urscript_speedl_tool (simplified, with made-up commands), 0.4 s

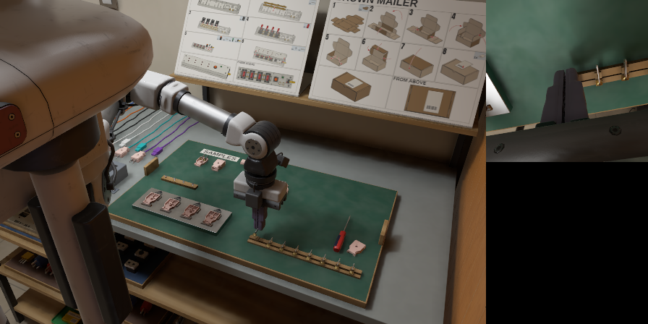R 36 648 753, 0 100 -1, 90 0 -43, 0. Base. Camera 1505, 0 54 84, 100 0 0

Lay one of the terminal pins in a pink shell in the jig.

speedl(in_tool([0.015, -0.163, -0.036, 0.00, 0.00, 0.00]), a=5)
rq_move(255)
set_base([0.000, 0.000, 0.000])
